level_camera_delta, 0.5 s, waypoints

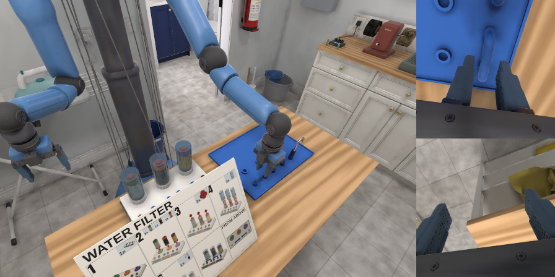R -504 579 436, 0 100 0, 88 0 47, 94. L 218 649 504, 0 100 1, 61 1 -79, 30. Base. Camera 727, 1 70 72, 100 -2 0

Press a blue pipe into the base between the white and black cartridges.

R500500500 L499524500498500499470 B500500500
